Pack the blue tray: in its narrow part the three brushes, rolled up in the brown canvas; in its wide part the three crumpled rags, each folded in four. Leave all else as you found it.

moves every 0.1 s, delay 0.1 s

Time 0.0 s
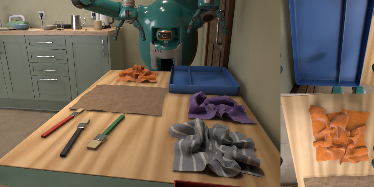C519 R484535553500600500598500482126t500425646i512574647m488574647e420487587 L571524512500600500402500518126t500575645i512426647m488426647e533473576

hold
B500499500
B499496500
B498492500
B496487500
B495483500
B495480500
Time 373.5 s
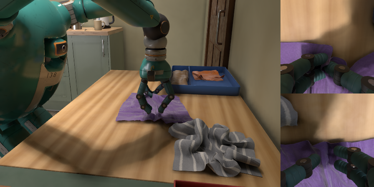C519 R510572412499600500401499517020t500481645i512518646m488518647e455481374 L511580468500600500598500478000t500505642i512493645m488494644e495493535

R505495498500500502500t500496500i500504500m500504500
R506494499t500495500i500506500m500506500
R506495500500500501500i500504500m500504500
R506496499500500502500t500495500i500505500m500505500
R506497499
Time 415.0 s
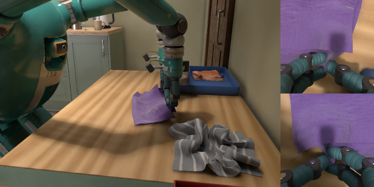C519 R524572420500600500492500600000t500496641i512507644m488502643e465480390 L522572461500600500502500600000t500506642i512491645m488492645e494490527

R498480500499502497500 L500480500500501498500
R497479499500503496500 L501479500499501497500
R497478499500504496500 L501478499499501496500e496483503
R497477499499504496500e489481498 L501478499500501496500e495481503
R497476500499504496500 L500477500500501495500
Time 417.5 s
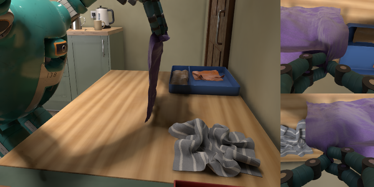C519 R511517420532594495516500599000t500496641i512507644m488502643e440459372 L518517461532595494515501599000t500506643i512491645m488492645e481457536

R496491501500501499500e499503496 L496491500
R499496500 L499496500500501499500
hold
hold
hold
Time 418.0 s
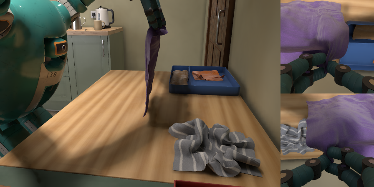C519 R510513421534594494517500599000t500496641i512507644m488502643e439460370 L517514461534594494517500598000t500506643i512491645m488492645e479455537

hold
hold
hold
hold
hold
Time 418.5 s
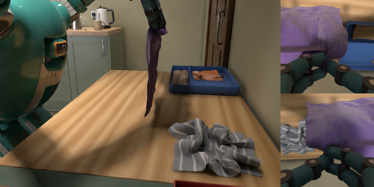C519 R510513421534594494517500599000t500496641i512507644m488502643e439460370 L517514461534594494517500598000t500506643i512491645m488492645e479455537

hold
R513500498 L513500497
R526501495 L526500494
R531502494 L530501494
R527501494 L527502495
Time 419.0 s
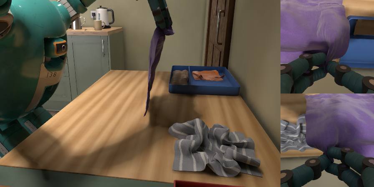C519 R517514419533594494517500599000t500496641i512507644m488502643e442461372 L524514460534594494517500598000t500506643i512491645m488492645e480457535

R521500496 L522501496
R517501497e507501507 L517501496
R512502498 L512501497
R507502498500500499500 L507503499
R502504499 L502504500
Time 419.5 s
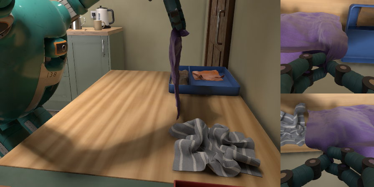C519 R526514417533594494517500599000t500496641i512507644m488502643e447463376 L533514458534594494517500598000t500506643i512491645m488492645e483461530

R498505500 L498505500
R495507501 L495507501
R493509501 L493508502
R491510502 L491509502
R490508502 L490509501e498497504
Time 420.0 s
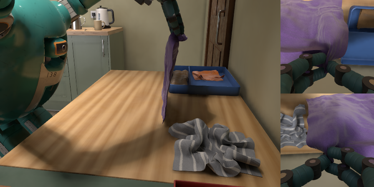C519 R524518418534594494517500599000t500496641i512507644m488502643e447464375 L531518458534594494517500598000t500506643i512491645m488492645e484462531

R489507502 L489508502
R488506502500500501500 L488506502
R486505502 L487505503500500501500
R485505503e493497495 L485505503
R483505503501500501500e492496495 L483505503500500502500
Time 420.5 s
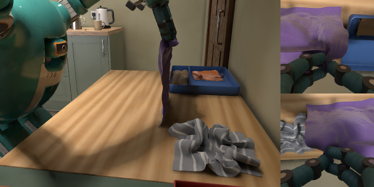C519 R518522419533594494517500599000t500496641i512507644m488502643e444465372 L525522459533594494517500598000t500506643i512491645m488492645e483461534

R482505503501500502500 L482505503
R482506502500500502500 L482506503501500502500
R482506503500500502500 L482506503
R483506503 L482506503501500502500
R483507503500500502500 L483507503
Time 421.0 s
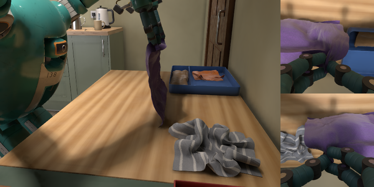C519 R508525420531595495517500599000t500496641i512507644m488502643e441464369 L515525461531595495517500598000t500506643i512491645m488492645e482460537

R483508503500500502500 L483508503500500502500e498497503
R483509503501500502500 L483509503500500502500e497496503
R483509503501500502500 L483509503500500502500
R482510503500500502500 L483510503500500502500
R483510503500500502500 L483510503501500502500
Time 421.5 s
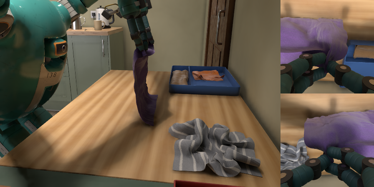C519 R499529422528596496517500599000t500496641i512507644m488502643e438465366 L506529462528596495517500599000t500506643i512491645m488492645e481459538

R483510502501500503500e496499498 L483511503501500503500
R482511502501500503500 L483511503
R482511503500500502500 L483511503500500502500
R482513503500500503500 L482512503501500503500
R483513503501500503500 L482513503501500503500
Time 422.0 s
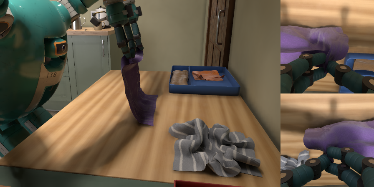C519 R489535424524597496517500599000t500496641i512507644m488502643e436465365 L496535464524597496517500598000t500506643i512491645m488492645e482459539

R482513503501500503500 L482513503500500503500
R482513503500500503500 L482513503500500503500
R482514504500500503500 L482514504501500503500e500500498
R482515504501500504500 L482515504501500504500
R481515503501500504500 L482515503501500504500
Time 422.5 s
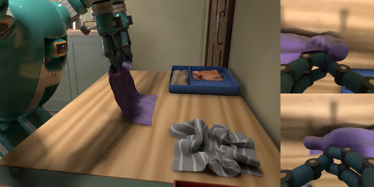C519 R480542426519598497517500599000t500496641i512507644m488502643e436467363 L486543466519598497517500599000t500506643i512491645m488492645e482460538

R481515503501500503500e500501499 L482515503501500503500
R482516503501500503500 L481516503500500503500
R482516503501500504500 L481516503500500504500
R481517503500500504500 L481517504501500504500
R482516503500500504500 L483516503501500504500
